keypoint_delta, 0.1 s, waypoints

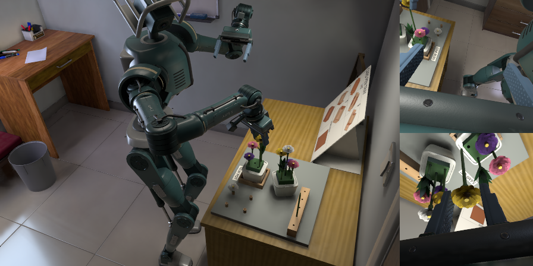R 162 776 933, 24 95 18, -60 0 80, 36. L 80 617 1252, -32 54 -78, -93 -2 37, 110. Base. Camera 1026, -4 62 78, 100 6 0

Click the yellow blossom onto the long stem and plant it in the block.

R498508514493501512503500495 L500501500 B500500500
